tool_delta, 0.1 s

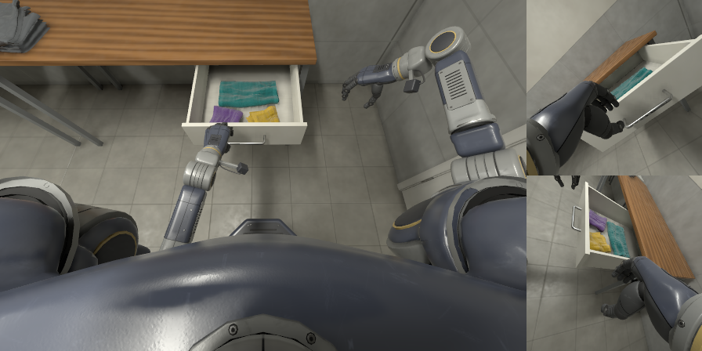R 319 501 470, 0 100 0, -87 0 50, 61, tips 15 9 124, 21 85 125, 4 85 125, -13 85 122, -28 87 109. L -125 578 359, 5 90 44, -11 44 -89, 30, tips 15 -24 125, 21 -69 126, 4 -70 125, -12 -70 122, -28 -72 109. Base. Head 0 69. Camera 1379, 0 93 36, 100 0 0

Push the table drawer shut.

R500500500500500500499t499499500i500500500m501500500r500500500l500500500 L524505522507497494501t500501499i500500499m500500500r500500500l500500500 B500500500 E500499
